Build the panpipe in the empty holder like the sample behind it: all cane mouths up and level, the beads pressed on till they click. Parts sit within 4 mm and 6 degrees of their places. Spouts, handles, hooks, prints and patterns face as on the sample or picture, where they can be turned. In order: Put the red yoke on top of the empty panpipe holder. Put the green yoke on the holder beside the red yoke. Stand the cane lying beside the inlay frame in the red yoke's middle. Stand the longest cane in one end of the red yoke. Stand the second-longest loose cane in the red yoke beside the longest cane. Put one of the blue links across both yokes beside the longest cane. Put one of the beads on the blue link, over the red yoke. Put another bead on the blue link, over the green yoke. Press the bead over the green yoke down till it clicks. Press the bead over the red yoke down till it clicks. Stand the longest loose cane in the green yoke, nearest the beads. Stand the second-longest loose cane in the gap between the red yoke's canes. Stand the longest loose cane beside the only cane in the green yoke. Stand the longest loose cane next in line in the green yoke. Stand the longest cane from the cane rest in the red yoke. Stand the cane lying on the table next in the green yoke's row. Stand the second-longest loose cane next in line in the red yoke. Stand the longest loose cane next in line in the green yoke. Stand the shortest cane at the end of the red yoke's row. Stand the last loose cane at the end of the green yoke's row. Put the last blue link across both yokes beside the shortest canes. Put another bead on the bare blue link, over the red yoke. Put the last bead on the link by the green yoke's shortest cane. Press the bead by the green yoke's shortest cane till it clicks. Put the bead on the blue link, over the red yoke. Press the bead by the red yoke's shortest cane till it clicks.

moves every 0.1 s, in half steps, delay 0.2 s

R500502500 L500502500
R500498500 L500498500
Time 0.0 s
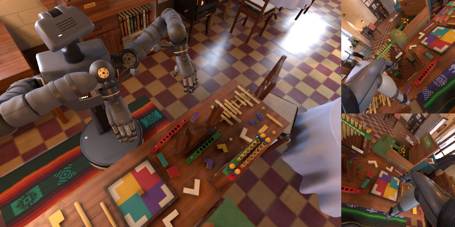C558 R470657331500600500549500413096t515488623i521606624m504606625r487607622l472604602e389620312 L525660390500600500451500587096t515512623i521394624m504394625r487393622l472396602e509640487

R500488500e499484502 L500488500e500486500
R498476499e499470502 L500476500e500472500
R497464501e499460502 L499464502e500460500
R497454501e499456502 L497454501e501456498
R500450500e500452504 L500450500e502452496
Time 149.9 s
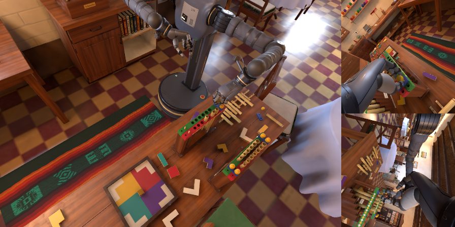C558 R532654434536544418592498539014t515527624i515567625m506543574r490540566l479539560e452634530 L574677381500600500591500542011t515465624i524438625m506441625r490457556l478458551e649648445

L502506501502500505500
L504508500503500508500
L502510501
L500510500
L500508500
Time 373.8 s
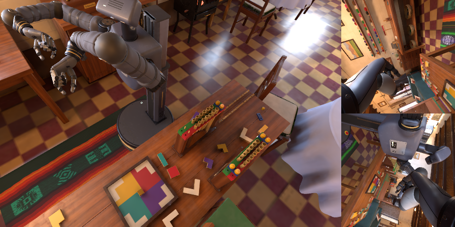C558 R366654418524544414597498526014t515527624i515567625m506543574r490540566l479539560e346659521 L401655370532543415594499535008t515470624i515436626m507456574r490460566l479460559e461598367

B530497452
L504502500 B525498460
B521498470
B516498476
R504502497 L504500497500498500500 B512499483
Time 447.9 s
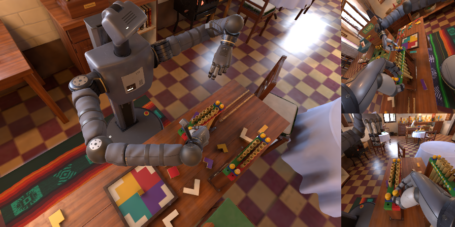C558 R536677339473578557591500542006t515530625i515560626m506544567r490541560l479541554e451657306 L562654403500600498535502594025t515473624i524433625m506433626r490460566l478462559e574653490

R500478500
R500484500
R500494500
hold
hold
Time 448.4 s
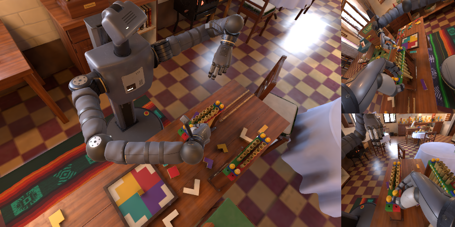C558 R536672339474578557591500542006t515530625i515560626m506544567r490541560l479541554e451654307 L562654403500600498535502594025t515473624i524433625m506433626r490460566l478462559e574653490

R500500500502500501500
R500498500505498503500
R500504500511494505500
R501512498516492508500
R502522496522490510500
R501528498525488512500
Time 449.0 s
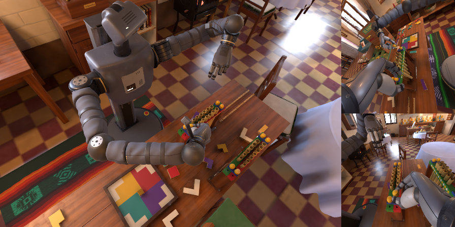C558 R536671339471575559590500544006t515530625i515560626m506544567r490541560l479541554e453655307 L562654403500600498535502594025t515473624i524433625m506433626r490460566l478462559e574653490

R501530498525488512500
R501528498524488511500t500506498
R500522500516492508500
R500514500509494504500
hold
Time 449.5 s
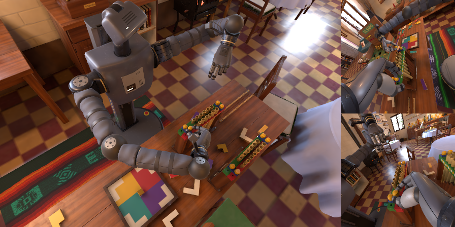C558 R536677339458557570585498553006t515530624i515560626m506544567r490541560l479541554e462664311 L562654403500600498535502594025t515473624i524433625m506433626r490460566l478462559e574653490

R500504500502500501500
R500502500
hold
hold
hold
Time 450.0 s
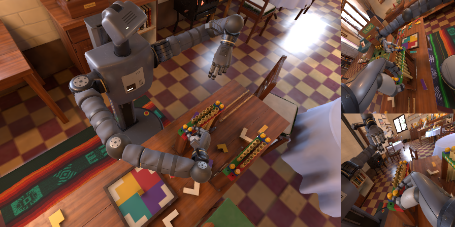C558 R536678339455553572584497554006t515531624i515560626m506544567r490541560l479541554e464666313 L562654403500600498535502594025t515473624i524433625m506433626r490460566l478462559e574653490

R498504499
R498508499
R498512499
R497514501
R499512502
R500510500
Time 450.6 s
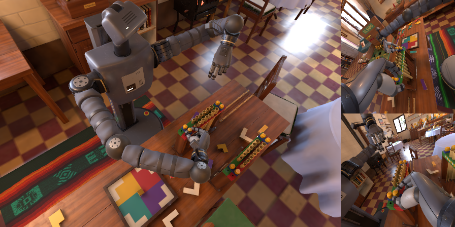C558 R536680339455553572584497554006t515531624i515560626m506544567r490541560l479541554e463666313 L562654403500600498535502594025t515473624i524433625m506433626r490460566l478462559e574653490

hold
R500504500
hold
hold
R498506499t500503499i500498499
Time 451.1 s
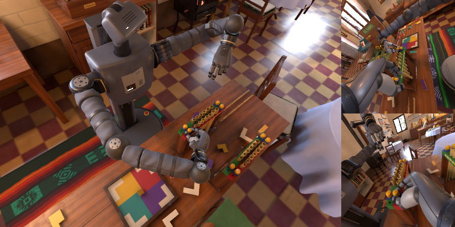C558 R536681339455553572584497554006t515531624i515560626m506544567r490541560l479541554e463667312 L562654403500600498535502594025t515473625i524433625m506433626r490460566l478462559e574653490

R498508499t499500500i500499500
Rt500498500i500501500
Rt501497500i500502500
Rt500496500i499504500
R500498500t500497500i499507499m500500502r500500502l500500501
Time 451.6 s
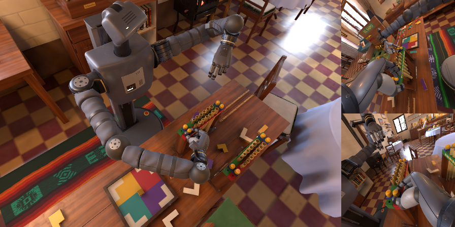C558 R535682339455553572584497554008t514529624i515562626m506544567r490541560l479541554e463667312 L562654403500600498535502594025t515473625i524433625m506433626r490460566l478462559e574653490

R500488500t500499500i500505499m500501503l500498503
R500478500i500502500m500501504
R499476502m500501503r500500502l501499503
R499482502m500500502r500500502
R500490500m500500502r500500502l500500502
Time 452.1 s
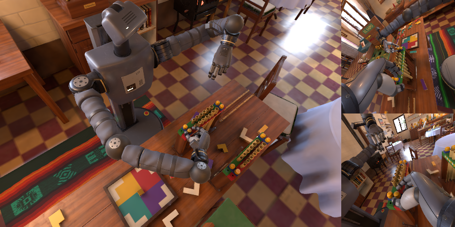C558 R535679339455553572584497554015t515526624i515568625m506544570r490541562l479539557e463666313 L562654403500600498535502594025t515473624i524433625m506433626r490460566l478462559e574653490

Rr500500502
Rm500500502r500500502l500500501
hold
Rr500499501
R499496502
R500486500
R500476500
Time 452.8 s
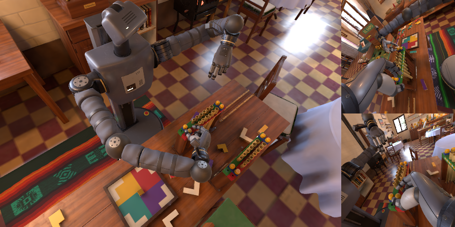C558 R535676339455553572584497554014t515526624i515568626m507544573r490541566l479539559e463665313 L562654403500600498535502594025t515473625i524433625m506433626r490460566l478462559e574653490

R498470499
R498474499
R500480500
hold
hold
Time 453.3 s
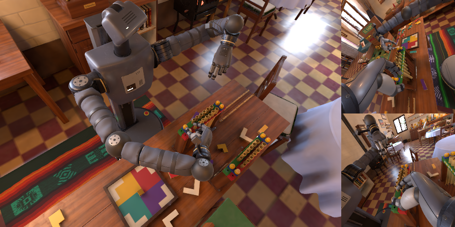C558 R535670339455553572584497554014t515526624i515568626m507544573r490540566l479539559e464661313 L562654403500600498535502594025t515473624i524433625m506433626r490460566l478462559e574653490

R498502499
hold
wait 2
Rt505502501i500503500m500500501
Rt528515497i499522500m499502518r500500505l500500502
Rt547533485i504550491m497526545r498509535l500499513
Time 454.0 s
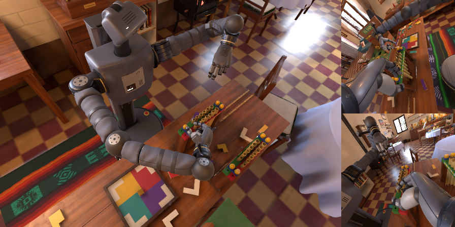C558 R535669339455553572584497554014t515526624i515568626m507544573r490540566l479539559e464661314 L562654403500600498535502594025t515473624i524433625m506433626r490460566l478462559e574653490

Rt544550468i508562478m495578544r493552553l493522540
Rt519557458i509549473m498598513r492596529l481565536
Rt494547463i508525481m501579480r495587499l481577512
Rt485526480i505509491r499547482l487558485
Rt489508497i501499501m501510491l497523486
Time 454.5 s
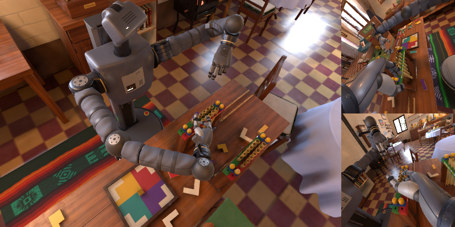C558 R535669339455553572584497554032t571578594i522633607m502617625r484592622l472563602e464661314 L562654403500600498535502594025t515473624i524433625m506433626r490460566l478462559e574653490

Rt497494506i494477519m500480514r500496503l500505495
Rt495480512i491444529m500431521r503451516l503480513
Rt486466511i492421521m501401488r506411494l510443512
Rt473457501i497436507m502422458r506418460l517425482
Rt472460492i501464497m501464457r504457448l513445458
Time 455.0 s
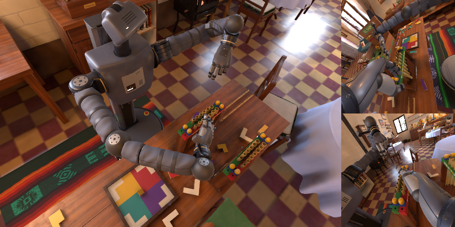C558 R535669339455553572584497554009t556595584i520616619m504622622r483622615l460614593e464661314 L562654403500600498535502594025t515473624i524433625m506433626r490460566l478462559e574653490

Rt482476494i501489498m501492479r502490467l510480463
Rt491489497l503498486
Rt496496499i500498500m500500495l501500495
R499502502496498498500i500495499m500500495
R499502502492496494500t498498499
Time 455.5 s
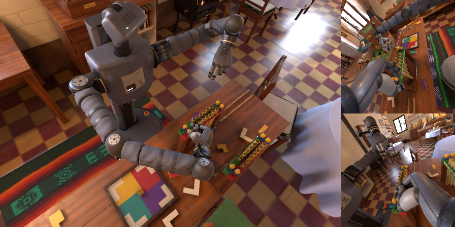C558 R535669339455553572584497554000t524547581i517552626m506543579r490540567l478538562e464661314 L562654403500600498535502594025t515473624i524433625m506433626r490460566l478462559e574653490

R498502504484494486500
R500502504476494480500
R498502504472492476500
R497502505470492475500
R497504505470492475500
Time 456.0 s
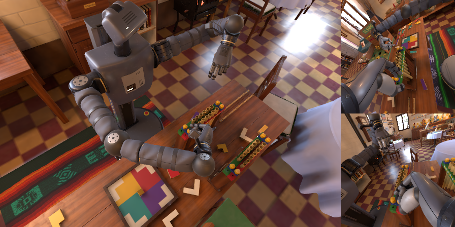C558 R536669339458565564581496558000t521544580i517548624m506544574r490540566l478538560e463658313 L563654403500600498535502594025t515473624i524433625m506433626r490460566l478462559e574653490

R497504505470492475500
R497504505472492476500
R496504505472492476500
R496504505470492475500
R496506505470492475500
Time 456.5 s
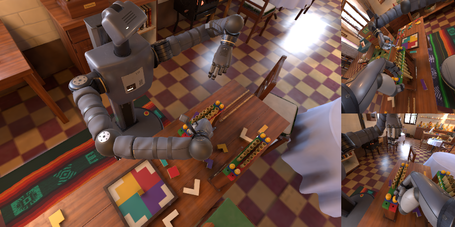C558 R536671339471587540576495565000t521544580i517548624m506544574r490540566l478538559e457652311 L562654403500600498535502594025t515473625i524433625m506433626r490460566l478462559e574653490

R497506507472490476500
R497506505472490476500
R497508505473492477500
R496512505478494481500
R496520503486496487500
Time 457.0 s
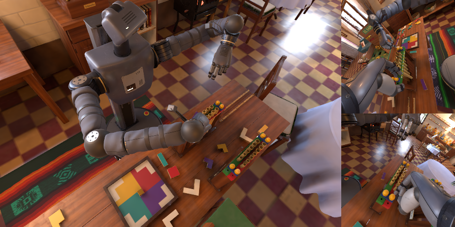C558 R536672340490599512569498572000t521544580i517548624m506544574r490540566l478538559e450647308 L562654403500600498535502594025t515473624i524433625m506433626r490460566l478462559e574653490

R499528502
R500532500498500499500
R501534498
R499536497i500499500e493504497
R498538495i500499500
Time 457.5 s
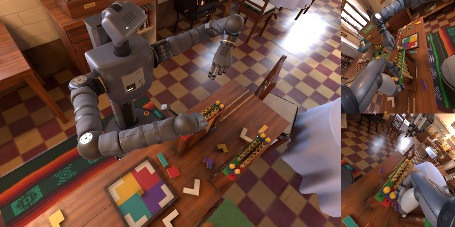C558 R536677340500600500567500574000t521544580i517547624m506544574r490540566l478538559e447648306 L562654403500600498535502594025t515473624i524433625m506433626r490460566l478462559e574653490

hold
R495532491i499504502
R495514491
R495490491
R498472495i499504501
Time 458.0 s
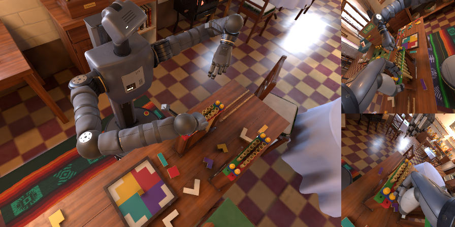C558 R536677341502600500567499574000t521544580i518544623m506543574r490540566l478538559e446647306 L562654404500600497535503594025t515473624i524433625m506433626r490460566l478462559e574653490

R500462500
R498470504i500502501
R499486502i500502501
Ri500501500
hold
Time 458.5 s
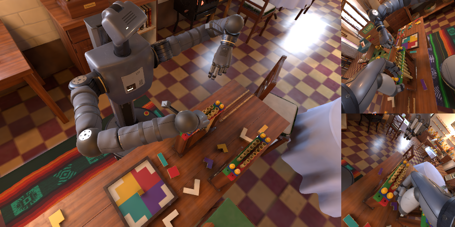C558 R535671340500600500567500574000t521544580i517547624m506543574r490540566l478538559e447644307 L562654403500600498535502594025t515473624i524433625m506433626r490460566l478462559e574653490

hold
R506502505
R516502512500502500500i500502501
R533504520500504500500
R546506528500506500500
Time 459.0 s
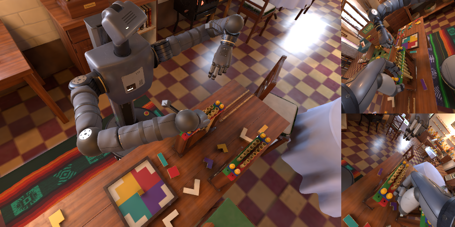C558 R536671340500600500567500574000t521544580i518545624m506543574r490540566l478538559e448644308 L562654403500600498535502594025t515473624i524433625m506433626r490460566l478462559e574653490

R558506536500508500500i499501500
R564506538500508500500
R566506539499508497500
R564508538499508497500
R553510533500508500500
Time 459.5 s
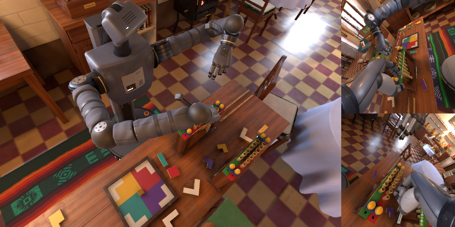C558 R549671348499600500571500571000t521544580i518546624m506543574r490540566l478538559e459642314 L562654403500600498535502594025t515473624i524433625m506433626r490460566l478462559e574653490

R539512525500506500500i500502501
R524512515
R510512507
R502508501
hold
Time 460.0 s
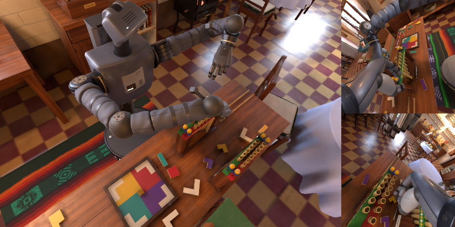C558 R562673355499600500575500567000t521544580i518547624m506543574r490540566l478538559e470642323 L563654403500600498535502594025t515473624i524433625m506433626r490460566l478462559e574653490

hold
R500508500
R500516500
R497524501
R496526503
